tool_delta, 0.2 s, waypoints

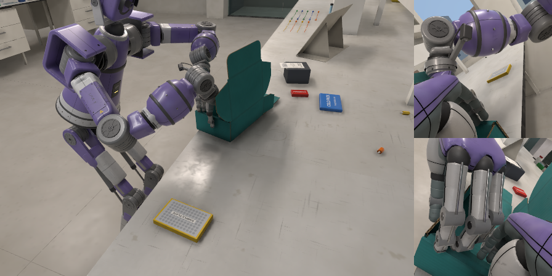R 25 522 901, 0 100 0, 64 1 77, 37, tips 15 22 124, 21 71 126, 4 76 126, -12 71 122. L -35 491 951, 4 92 -40, -6 40 91, 40, tips 14 -19 124, 21 -74 126, 4 -74 126, -12 -75 122. Base. Camera 1479, -1 55 83, 100 2 0

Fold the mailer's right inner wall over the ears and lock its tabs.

R499498502499501500495t500506499i500495500m500495498r500496500 L500505510497501499498t499500499i500500500m500505501r500500500 B500500500
